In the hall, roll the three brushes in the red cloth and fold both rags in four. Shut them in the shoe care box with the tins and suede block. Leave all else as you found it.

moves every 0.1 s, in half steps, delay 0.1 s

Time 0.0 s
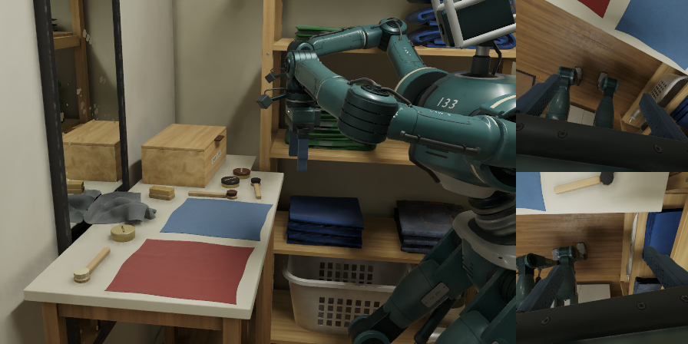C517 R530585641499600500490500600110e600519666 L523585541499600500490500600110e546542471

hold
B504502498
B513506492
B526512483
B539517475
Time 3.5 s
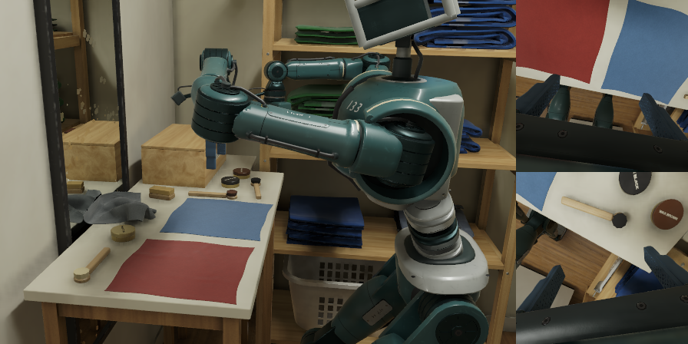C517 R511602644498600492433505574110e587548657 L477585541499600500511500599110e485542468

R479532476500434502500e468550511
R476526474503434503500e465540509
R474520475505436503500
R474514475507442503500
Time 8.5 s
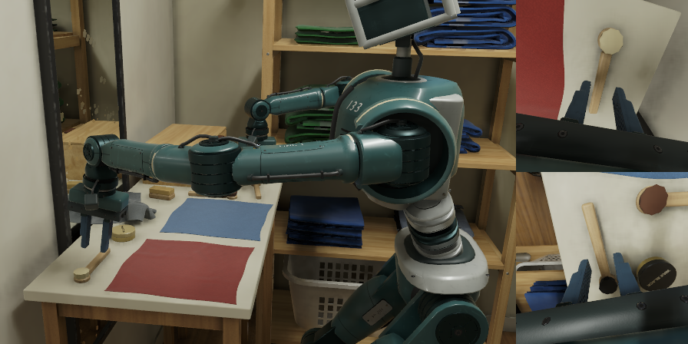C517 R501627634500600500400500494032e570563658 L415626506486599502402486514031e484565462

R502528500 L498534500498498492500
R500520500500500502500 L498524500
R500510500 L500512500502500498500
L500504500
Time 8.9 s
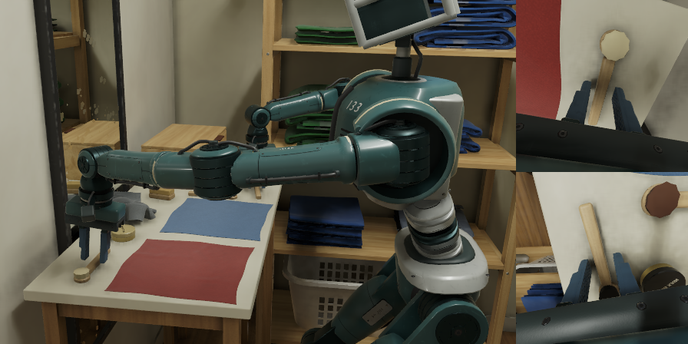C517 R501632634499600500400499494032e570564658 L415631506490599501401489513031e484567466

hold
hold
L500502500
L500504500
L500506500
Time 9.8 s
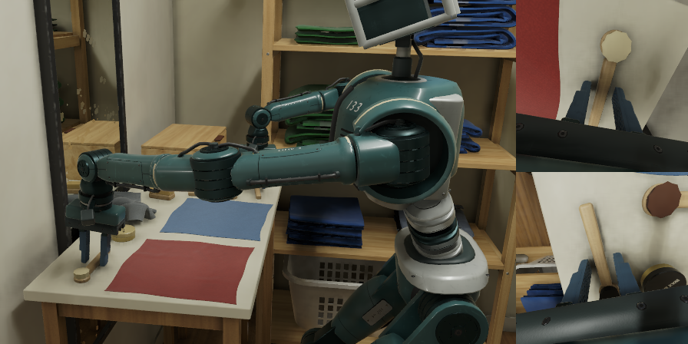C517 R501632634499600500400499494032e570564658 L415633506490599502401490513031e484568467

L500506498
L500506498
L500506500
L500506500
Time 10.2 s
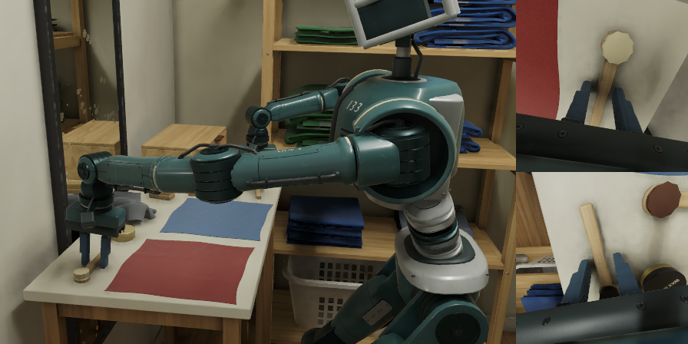C517 R501632634499600500400499494032e570564658 L415634506490599502401490513031e484569467

L500506500
L500500500
hold
hold
hold
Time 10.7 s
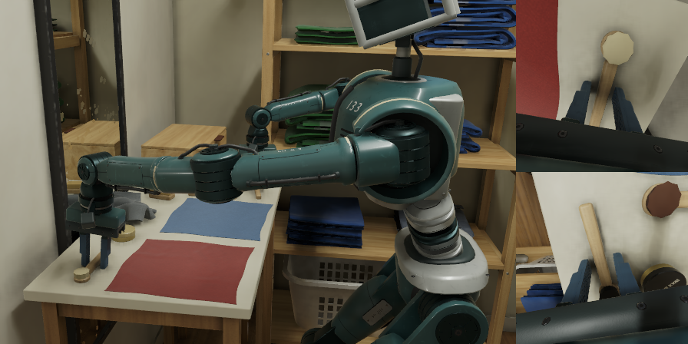C517 R501632634499600500400499494032e570564658 L415634506490599502401490513031e484569467

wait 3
R500502500
R500506500
R500508500
R500508500
R500506500
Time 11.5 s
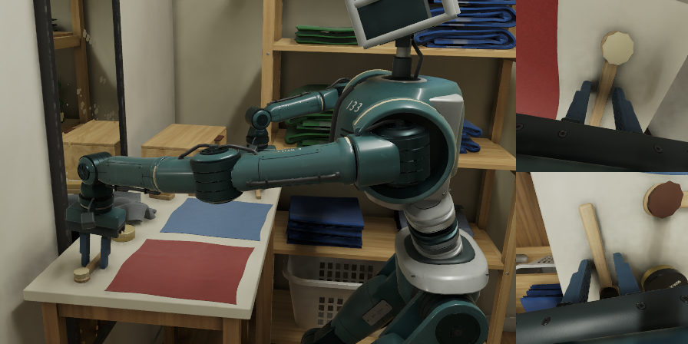C517 R501633634499600500400499494032e570564658 L415634506490599502401490513031e484569467

R500506500
R500506500
R500508500
R500508500
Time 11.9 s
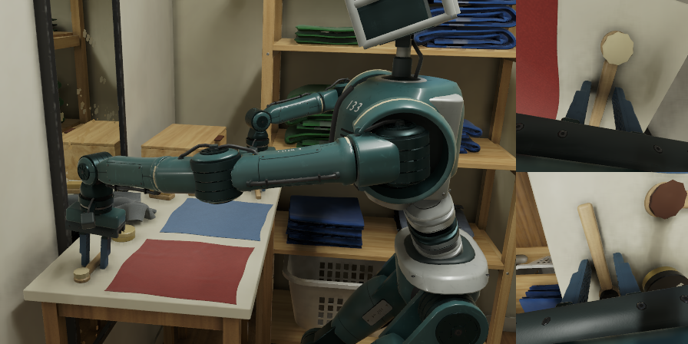C517 R501634634499600500400499494032e570564658 L415634506490599502401490513031e484569467

R500506500
R500500500
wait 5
R500498500500500500496 L500500500500500500496
R500494500 L500498500
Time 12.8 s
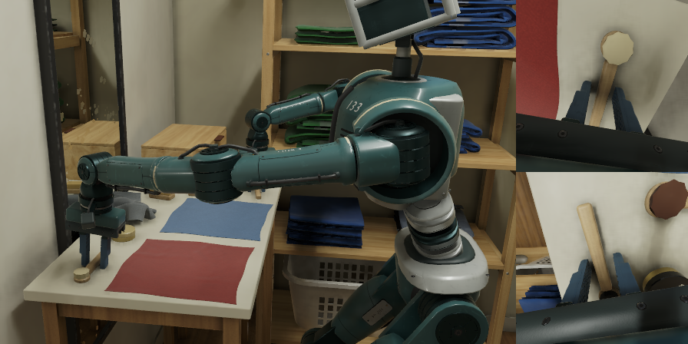C517 R501634634499600500400499494032e570564658 L415634506490599502401490513031e484569467

R500494500500500500496 L500498500500500500496
R500498500500500500496
L500500500500500500496
R500500500500500500496
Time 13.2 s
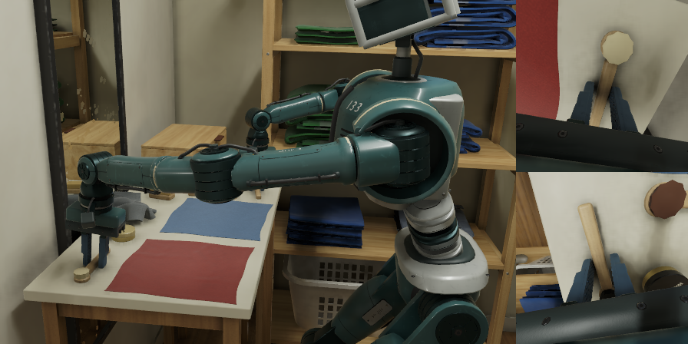C517 R501634634499600500400499494024e570564658 L415634506490599502401490513020e484569467

L500500500500500500496
R500500500500500500496
L500500500500500500496
R500500500500500500496
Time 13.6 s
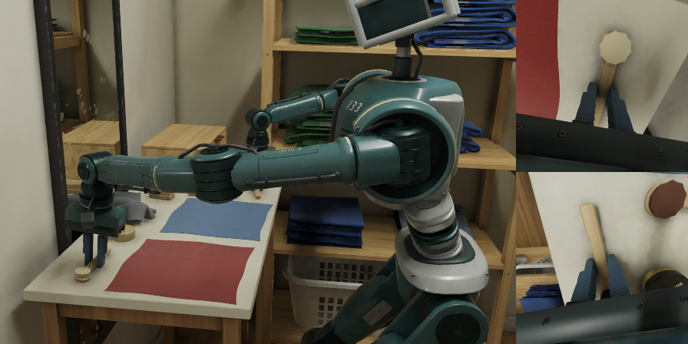C517 R501634634499600500400499494016e570564658 L415634506490599502401490513016e484569467

L500500500500500500496
R500500500500500500496
R500500500500500500505 L500500500500500500505
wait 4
R500488500 L502490500
R500474498 L504480499
R496456493 L510464500
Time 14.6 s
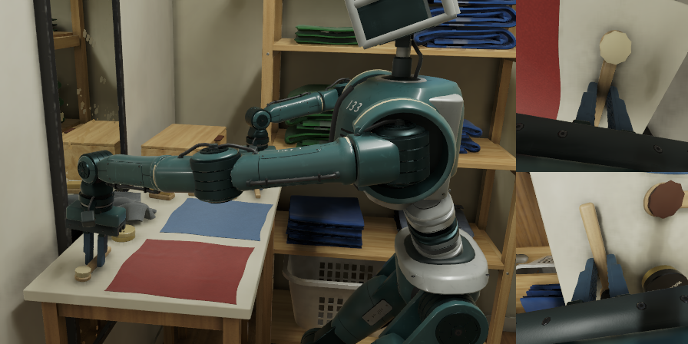C517 R501631634499600500400499494015e570564658 L415632506490599502401489513015e484568465

R493448487 L520458500
R488452472500502500500 L538462498500500498500
R482464455500504500500 L556472496499500496500
R477480438500504500500 L575486496499500494500
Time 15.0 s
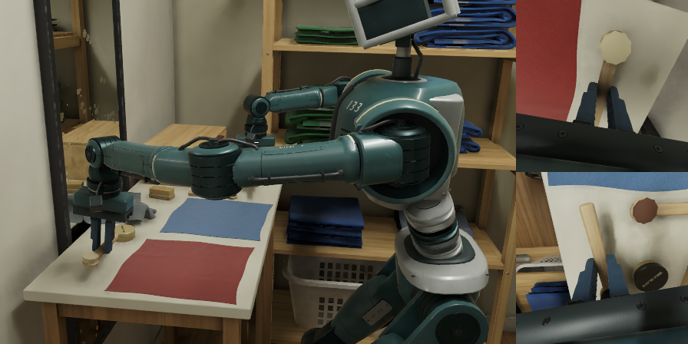C517 R499622628499600500400499495015e567564658 L423624506490600501401490513015e485564456

R474490428500504500500 L585494494498498492500
R472496424500506500500 L589500495498498492500
R471498422500506500500 L591500495501498494500
R471498422500506500500 L591502495501500494500
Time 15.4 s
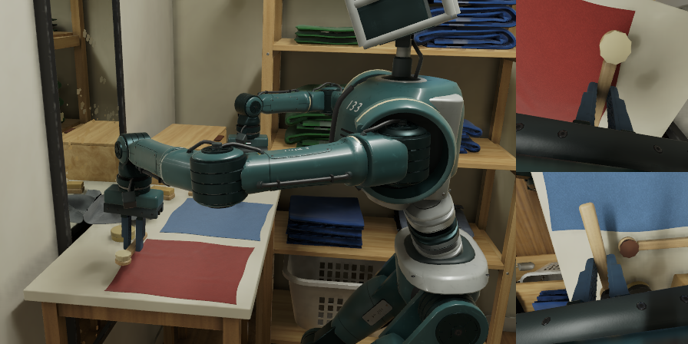C517 R493620612500600500400500499015e554569655 L441623505494600501401494512015e487563443

R472498424500506500500 L591502493498500492500
R472498424500506500500e430518468 L589502495498498492500
R472498424500504500500e431512465 L585504496499498494500
R474498428500506500500 L571508495499500494500
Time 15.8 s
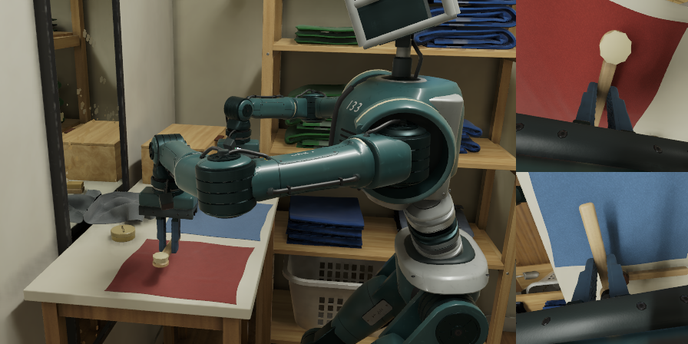C517 R487620596500600500400500503015e539573648 L460624504498600500401498511015e490563435

R475498432500506500500 L553514497
R478500433500506502500 L533524499
R478500437498506502500 L518530500
R482500443498506500500 L508530498
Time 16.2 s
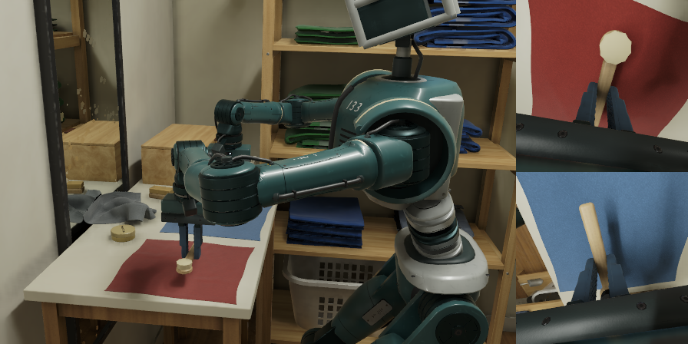C517 R482620582500600500400500507015e527576640 L468628503500600500401500511015e492565433

R483500450500506500500 L506526499
R488500462500506500500 L504520499
R491500475 L502514500
R496500489
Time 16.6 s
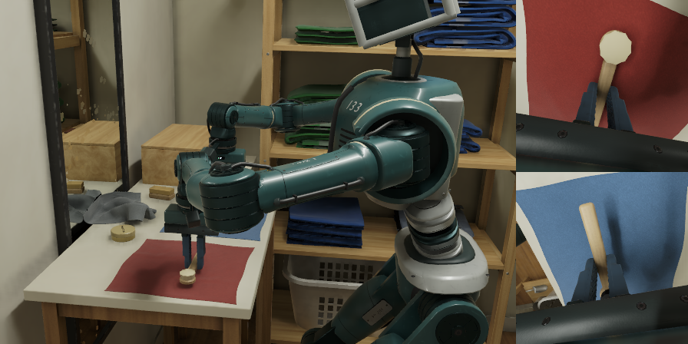C517 R479620574500600500401500511015e521578634 L469633503500600500401500512015e492567433

R499500496
hold
hold
L500500502500498500517
hold
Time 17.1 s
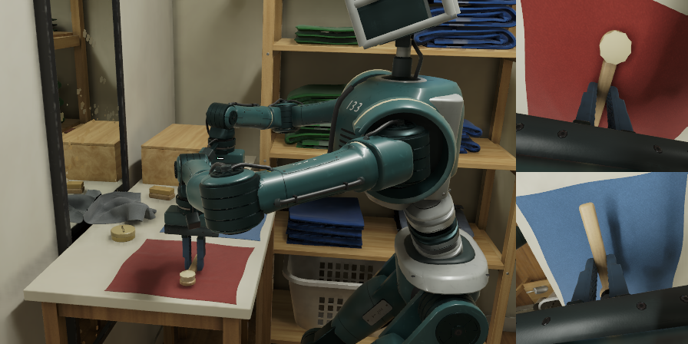C517 R479620574500600500401500511015e521578634 L469633503499600500401500511020e492568433

L500500500
hold
hold
hold
R498500488 L500488498
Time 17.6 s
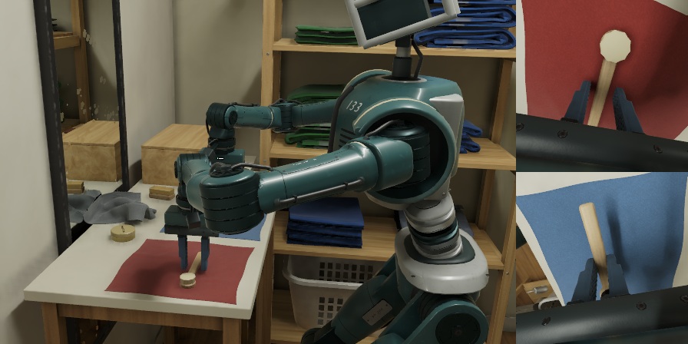C517 R479620574500600500401500511015e521578634 L469633503499600500401500511032e492568433

R495500475 L499476496
R490498455 L501460487
R485498440 L503452477
R482500424 L507454456
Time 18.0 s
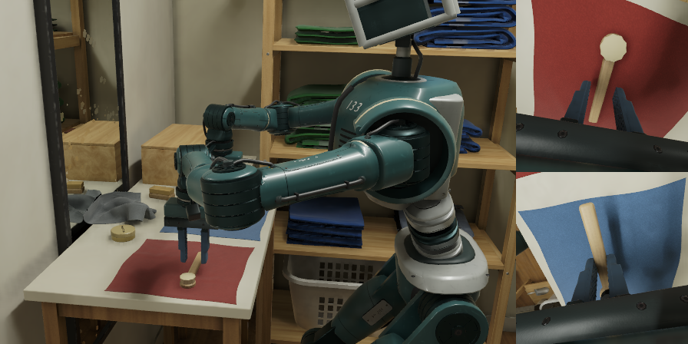C517 R477620565500600500401500511015e515578627 L469625501499600500401499511032e493564430

R481500418 L511464438500502498503
R482500414500500502500 L516476423
R482500414 L517482417500500500500
R482502414 L517484415
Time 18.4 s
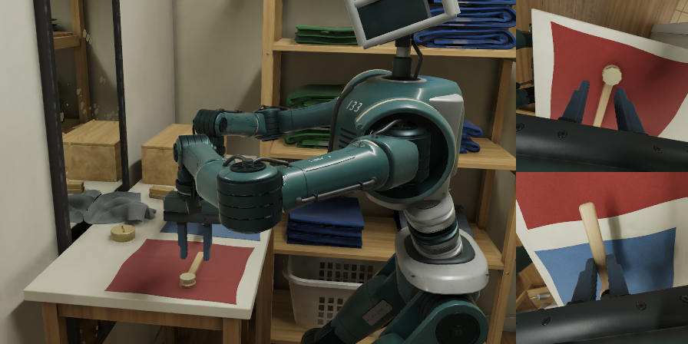C517 R473620547500600500401500511015e506579612 L472619486500600500401500511035e502561417

R482502414e470492425 L517484415500500500504e558484435
R482502414e474490424 L517486417
R482502416e477488421 L518486419
R483508420e484494424 L514488432
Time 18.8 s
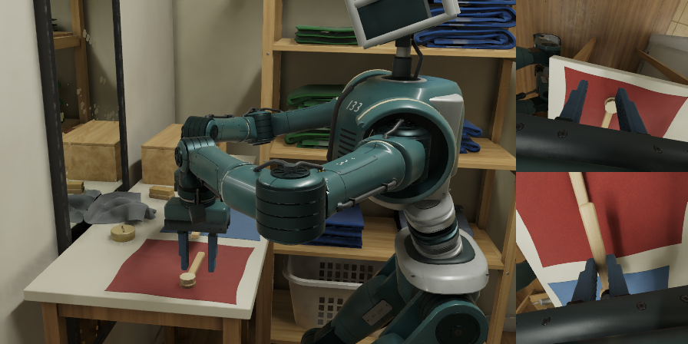C517 R469621529500600500401500511015e500577595 L476616468500600500401500511039e515559404

R485516428 L510492449
R487522439 L506496470
R492526451 L503498487
R494522464 L499498496
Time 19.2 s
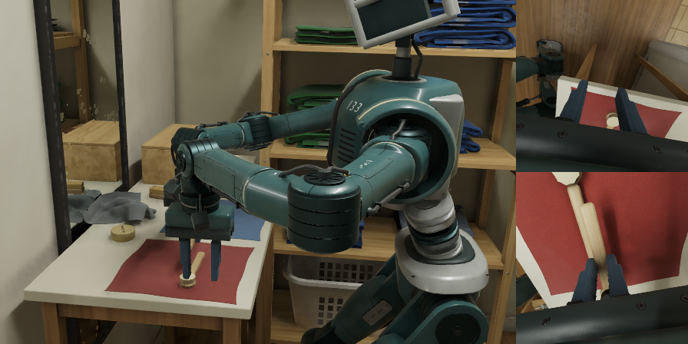C517 R466625516500600500401500511015e499578582 L477615461500600500401500511039e522558400

R495516478
R498508490
hold
hold
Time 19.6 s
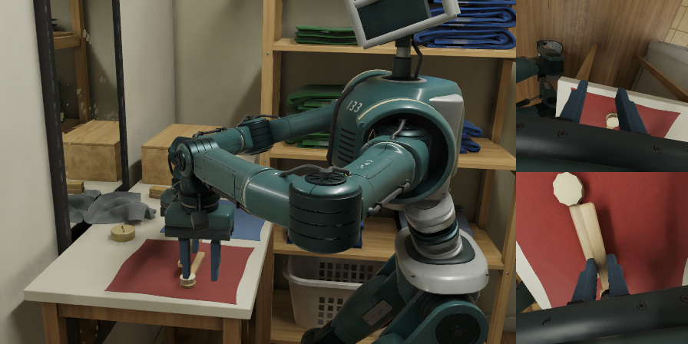C517 R465627513500600500401500511015e499579579 L477615460500600500401500511039e521558400

R500506500
R498512502
R498516502
R498514502
R500510502
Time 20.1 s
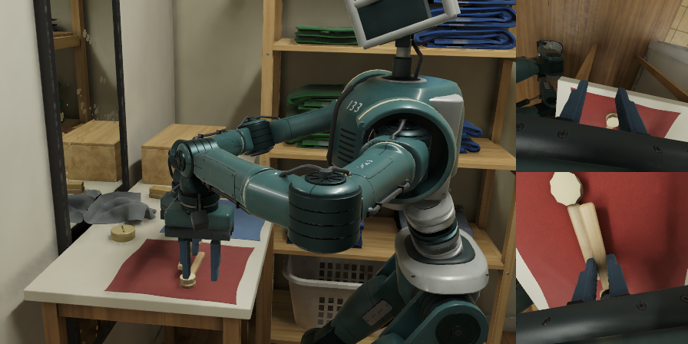C517 R465629513500600500401500511015e500580579 L477615460500600500401500511039e521558400

hold
hold
hold
R500500500500500500513
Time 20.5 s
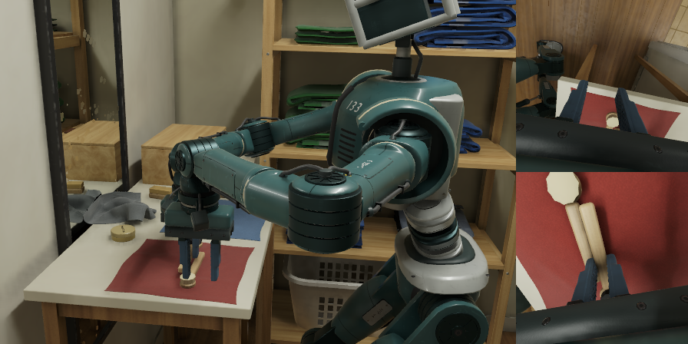C517 R465630514500600500401500511015e500580579 L477615460500600500401500511039e521558400

hold
hold
hold
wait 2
R500488502
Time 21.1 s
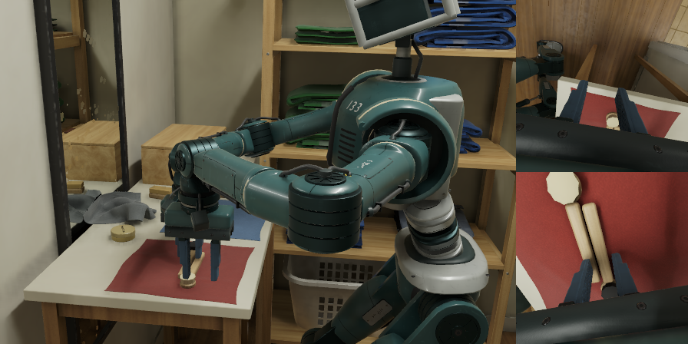C517 R465630514500600500401500511028e500580579 L477615460500600500401500511039e521558400

R501474506
R501460516500504500500
R502454528500508500500
R501462545500514500500
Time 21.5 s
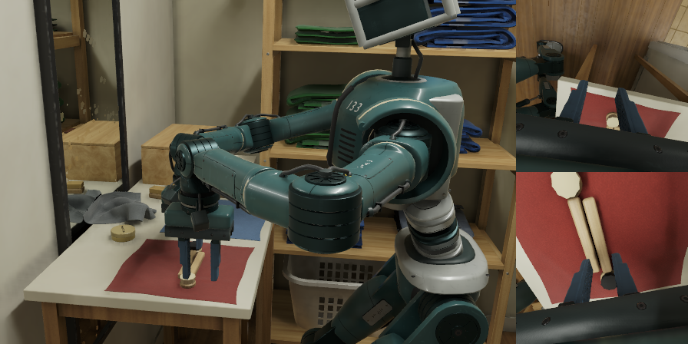C517 R465623517500600500401500514028e499578583 L477615460500600500401500511039e521558400

R502474559500522500500
R503486571500528500500
R506494576500532498500
R504500579502532498500e515498570
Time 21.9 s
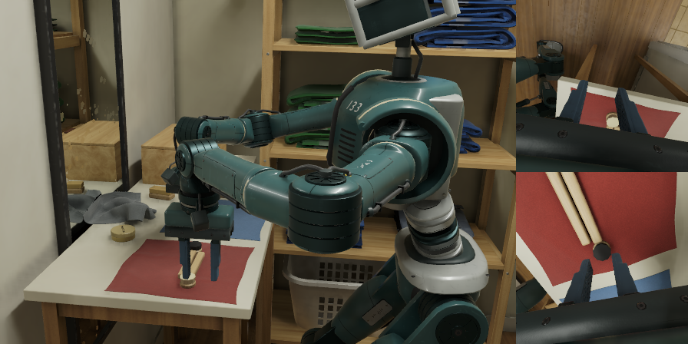C517 R466619531500600499405500532028e501578596 L477615460500600500401500511039e521558400

R504500579502532500500e513478573
R504498579500532500500e517480572
R504498579500532500500
R504500579500532500500
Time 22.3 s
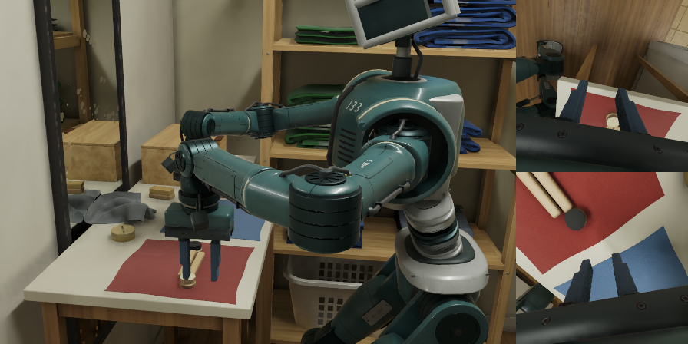C517 R467619547500600500416500554028e505576611 L477615460500600500401500511039e521558400

R504500579500532500500
R504500579500532500500
R504500579502532500500
R504498579500532500500
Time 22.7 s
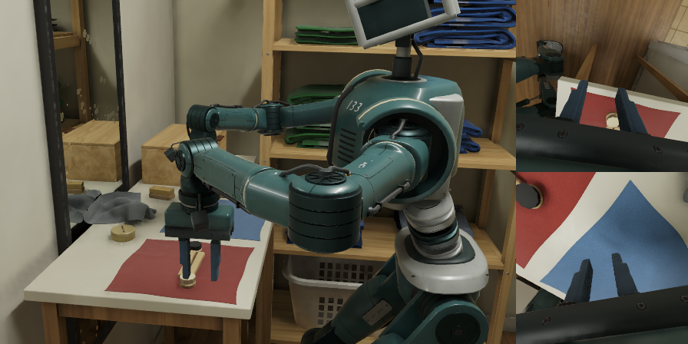C517 R469619564500600500430500572028e512576623 L477615460500600500401500511039e521558400

R504498579500532500500
R504500579500532500500
R504500579500532498500
R504498579500532498500
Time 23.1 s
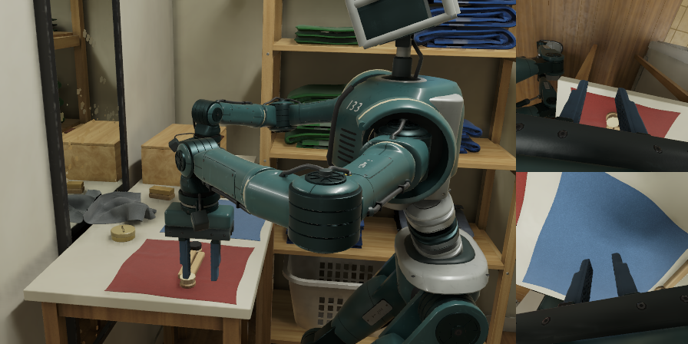C517 R470619581500600500449500586028e520576634 L477615460500600500401500511039e521558400

R504498579502532500500e539488541
R504500579502532500500e541484540
R504498579500534500500e540490534
R504498579500534500500e542492532
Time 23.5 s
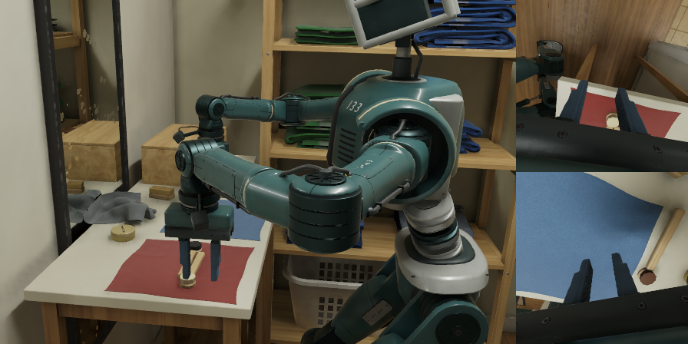C517 R471618598500600500472500596028e529574642 L477615460500600500401500511039e521558400

R506500576500532500503
R503506573500532500500
R502514567500532500500
R499524555502530500500
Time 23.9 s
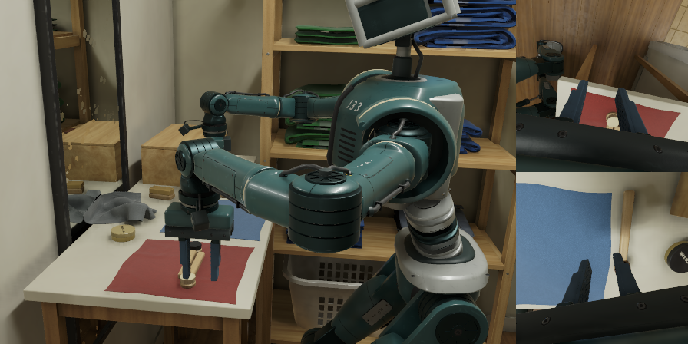C517 R471619613500600500495500600031e537573647 L477615460500600500401500511039e521558400

R498532539502526500500
R497530525500520500500
R499522515500514500500
R499512506
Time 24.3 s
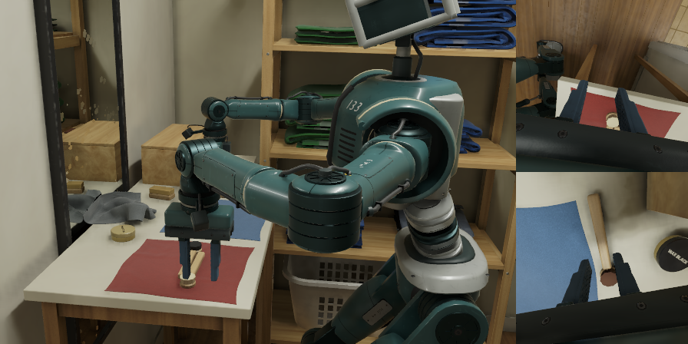C517 R471625619501600500511500599031e539574648 L477615460500600500401500511039e521558400

hold
hold
R500500498
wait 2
R500506500
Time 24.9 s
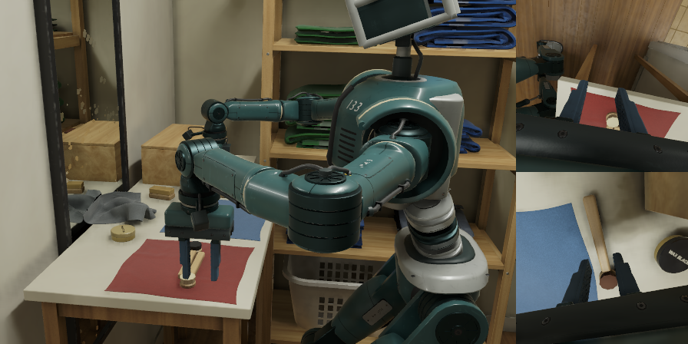C517 R471626619501600500511500599031e539575648 L477615460500600500401500511039e521558400

R498516500500500502497
R498528500
R498534500
R498530500
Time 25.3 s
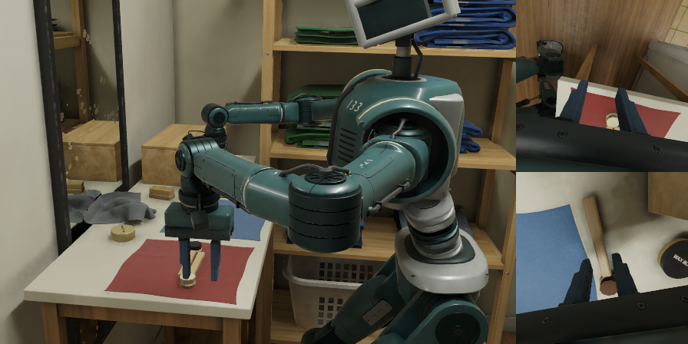C517 R471631620500600500511500599028e539576648 L477615460500600500401500511039e521558400

R498522500
R498512500
hold
hold
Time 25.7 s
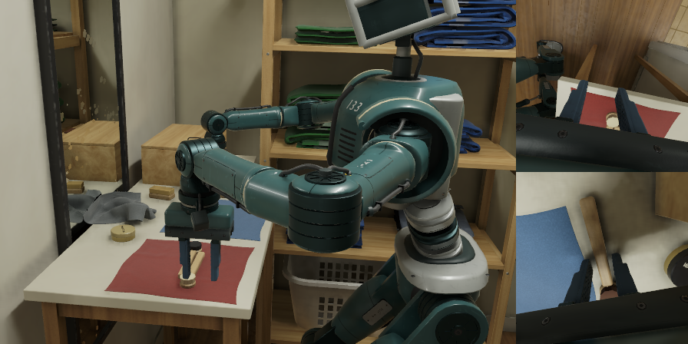C517 R470634620500600500511500599028e539577647 L477615460500600500401500511039e521558400

hold
R500498500500500500496
hold
R500500500500500500496
hold
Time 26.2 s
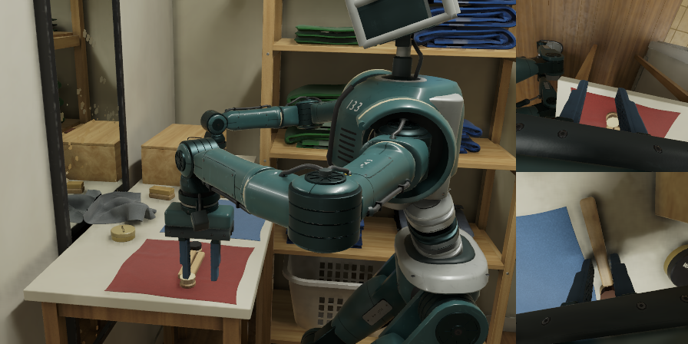C517 R470633620500600500511500599020e539577647 L477615460500600500401500511039e521558400

R500500500500500500496
hold
R500500500500500500496
hold
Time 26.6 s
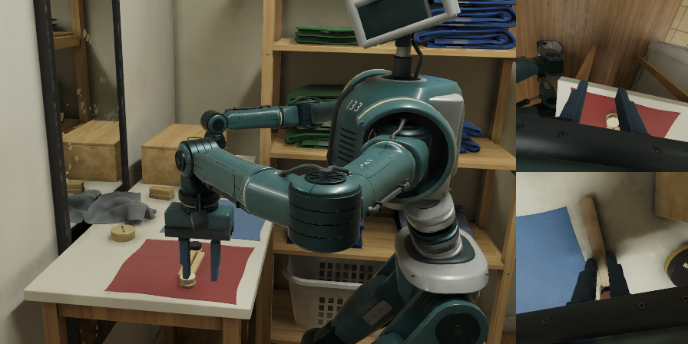C517 R470633620500600500511500599016e539577647 L477615460500600500401500511039e521558400

R500500500500500500496
hold
R500500500500500500505
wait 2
R502488500
R502474500
R503454495500498500500
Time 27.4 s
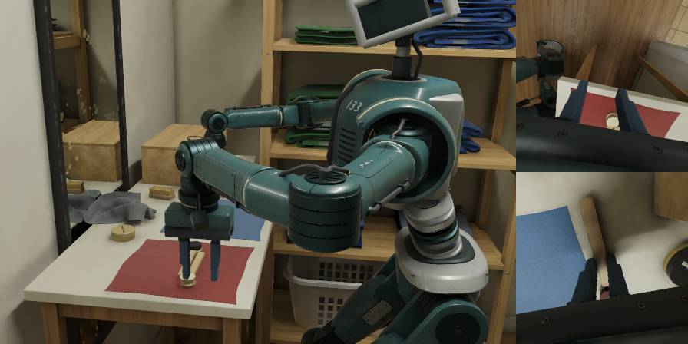C517 R470631619500600500511500599015e539577648 L477615460500600500401500511039e521558400

R504444489500496500500
R503446475500490500500
R501458459500484500500
R499474439498476500500e473490487
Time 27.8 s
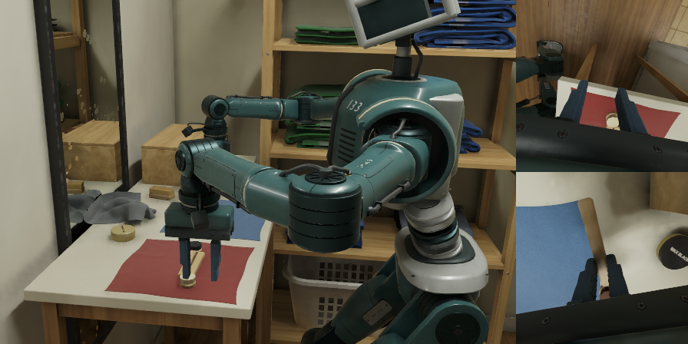C517 R471620614499600500504500600015e537574647 L477615460500600500401500511039e521558400

R497490429498472500500e470500482
R496498423498470500500e464504477
R496500421498468500500e464510473
R496498421498468502500e463508471
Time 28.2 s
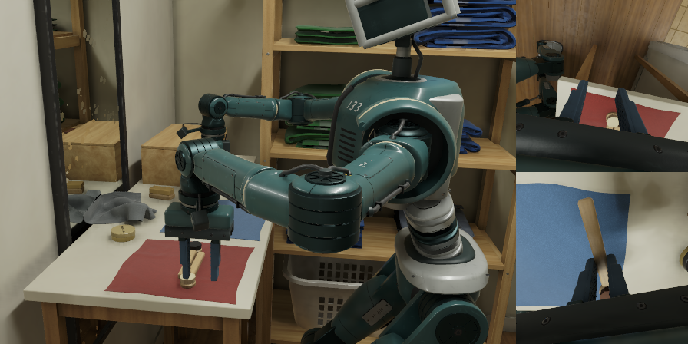C517 R470619599499600499483501598015e530574643 L477615460500600500401500511039e521558400

R498498421498468502500
R498498421498468502500
R498500421498468500500
R496500423498468500500
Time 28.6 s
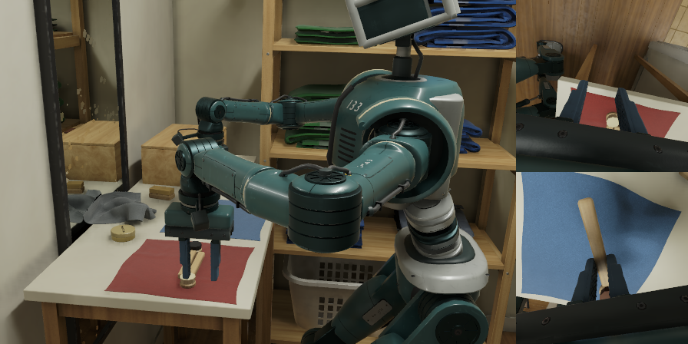C517 R470619582498600498460501592015e522576635 L477615460500600500401500511039e521558400

R496500423498468500500
R496498421498468502500
R496498421498468502500
R496498421498468502500
